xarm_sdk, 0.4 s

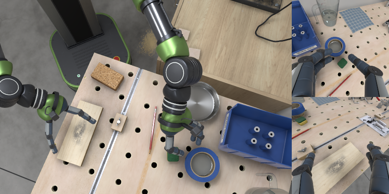R 656 -142 99, 76 11 -64, 23 -97 10, 126, tips 0 -75 146, 12 74 147, -12 74 147. L 846 164 187, 64 12 -76, 26 -96 6, 39, tips 0 28 146, 12 -28 147, -12 -28 147. Camera 842 38 930, -23 10 -97, 42 91 -1
right.set_servo_cartesian([656.1, -142.1, 98.7, 170.7, -49.3, 20.5])
right.set_gripper_position(850)
right.move_thumb(0.0, -74.9, 145.6)
right.move_index(11.5, 73.7, 146.7)
right.move_middle(-11.5, 73.7, 146.7)
left.set_servo_cartesian([846.3, 163.5, 186.9, 175.3, -40.4, 18.0])
left.set_gripper_position(264)
left.move_thumb(0.0, 28.4, 145.8)
left.move_index(11.5, -27.8, 146.8)
left.move_middle(-11.5, -27.8, 146.8)

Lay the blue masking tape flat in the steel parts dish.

right.set_servo_cartesian([655.2, -142.3, 84.6, 172.0, -50.6, 14.0])
right.move_index(11.5, 73.6, 146.8)
right.move_middle(-11.5, 73.6, 146.8)
left.set_servo_cartesian([866.4, 154.3, 183.3, 174.9, -41.4, 21.3])
left.set_gripper_position(145)
left.move_thumb(0.0, 26.2, 145.7)
left.move_index(11.5, -25.0, 146.7)
left.move_middle(-11.5, -25.0, 146.7)
